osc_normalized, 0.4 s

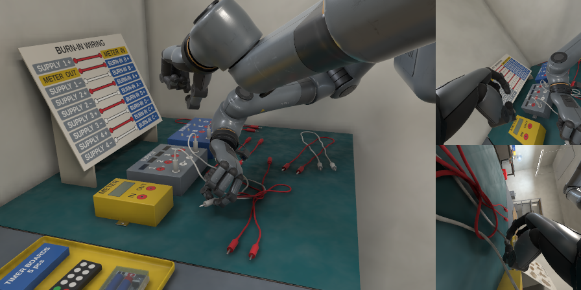R 469 83 30, 38 59 -71, -69 69 21, 0, tips 17 35 107, 25 57 109, 6 44 67, -13 41 59. L 502 119 260, 30 -33 -90, -63 64 -45, 7, tips 17 -30 108, 25 -63 109, 6 -44 75, -13 -40 66. Base. Camera 252 762 424, 26 -90 -35, -96 -28 0

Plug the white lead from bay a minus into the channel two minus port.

[0.134, -0.093, 0.249, -0.065, 0.269, -0.215, 0.99, 0.000, 0.000, 0.000, 0.000, -0.006, 0.001, 0.000, 0.007, -0.012, 0.000, 0.000, 0.000, 0.000, 0.000, 0.000, 0.000, 0.000, 0.000, 0.84, 0.000, 0.000, 0.000, 0.000, 0.000, 0.000, 0.000, 0.000, 0.000, 0.000, 0.000, 0.000, 0.000, 0.000, 0.000]
